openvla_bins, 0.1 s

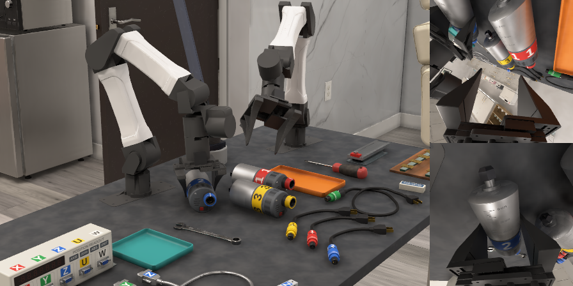R -38 117 1752, 8 98 19, 99 -10 13, 65. L 118 6 1788, -10 80 -58, 93 29 23, 75. Camera 661, -1 -95 -30

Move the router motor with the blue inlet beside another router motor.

129 129 128 127 129 127 255 128 128 128 128 128 128 255
